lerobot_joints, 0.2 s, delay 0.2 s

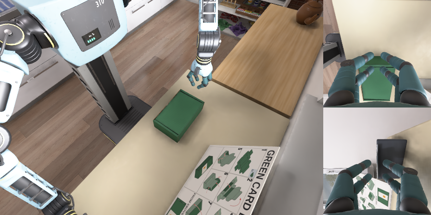R joints 57 61 -122 59 -75 -60 5, 568 -536 814, 100 -6 0, 0 0 -100, 24, tips 19 -20 131, 19 20 131, -19 20 131, -19 -21 131. L joints 105 43 -123 103 96 -66 -124, 468 190 867, 0 0 -100, 100 1 0, 14, tips 19 15 131, 19 -15 131, -19 -15 131, -19 14 131. Torso joints 680. Base. Camera 660 -281 1443, -36 39 -85, 78 62 -5
{"right_j1.pos": 56.8, "right_j2.pos": 61.1, "right_j3.pos": -121.8, "right_j4.pos": 58.7, "right_j5.pos": -74.9, "right_j6.pos": -60.1, "right_j7.pos": 5.2, "right_grip.pos": 22, "right_thumb_x.pos": 18.7, "right_thumb_y.pos": -20.3, "right_thumb_z.pos": 131.0, "right_index_x.pos": 18.6, "right_index_y.pos": 20.0, "right_index_z.pos": 130.7, "right_middle_x.pos": -18.6, "right_middle_y.pos": 20.5, "right_middle_z.pos": 131.1, "right_ring_x.pos": -18.6, "right_ring_y.pos": -20.6, "right_ring_z.pos": 131.2, "left_j1.pos": 105.2, "left_j2.pos": 42.6, "left_j3.pos": -123.1, "left_j4.pos": 102.9, "left_j5.pos": 96.3, "left_j6.pos": -65.7, "left_j7.pos": -123.6, "left_grip.pos": 12, "left_thumb_x.pos": 18.7, "left_thumb_y.pos": 15.1, "left_thumb_z.pos": 131.3, "left_index_x.pos": 18.6, "left_index_y.pos": -14.8, "left_index_z.pos": 131.5, "left_middle_x.pos": -18.6, "left_middle_y.pos": -14.5, "left_middle_z.pos": 130.9, "left_ring_x.pos": -18.6, "left_ring_y.pos": 13.9, "left_ring_z.pos": 130.6, "t1.pos": 680.0, "forward.pos": 0.0, "left.pos": 0.0, "turn_left.pos": 0.0}

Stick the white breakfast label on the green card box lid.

{"right_j1.pos": 56.8, "right_j2.pos": 59.4, "right_j3.pos": -121.3, "right_j4.pos": 55.9, "right_j5.pos": -74.8, "right_j6.pos": -58.8, "right_j7.pos": 6.3, "right_grip.pos": 22, "right_thumb_x.pos": 18.7, "right_thumb_y.pos": -21.1, "right_thumb_z.pos": 131.1, "right_index_x.pos": 18.6, "right_index_y.pos": 20.1, "right_index_z.pos": 130.6, "right_middle_x.pos": -18.6, "right_middle_y.pos": 20.6, "right_middle_z.pos": 131.1, "right_ring_x.pos": -18.6, "right_ring_y.pos": -20.4, "right_ring_z.pos": 131.2, "left_j1.pos": 105.3, "left_j2.pos": 42.6, "left_j3.pos": -123.1, "left_j4.pos": 102.9, "left_j5.pos": 96.3, "left_j6.pos": -65.7, "left_j7.pos": -123.6, "left_grip.pos": 12, "left_thumb_x.pos": 18.7, "left_thumb_y.pos": 15.9, "left_thumb_z.pos": 130.9, "left_index_x.pos": 18.6, "left_index_y.pos": -14.7, "left_index_z.pos": 131.5, "left_middle_x.pos": -18.6, "left_middle_y.pos": -14.3, "left_middle_z.pos": 130.5, "left_ring_x.pos": -18.6, "left_ring_y.pos": 14.3, "left_ring_z.pos": 130.7, "t1.pos": 680.0, "forward.pos": 0.0, "left.pos": 0.1, "turn_left.pos": 0.0}
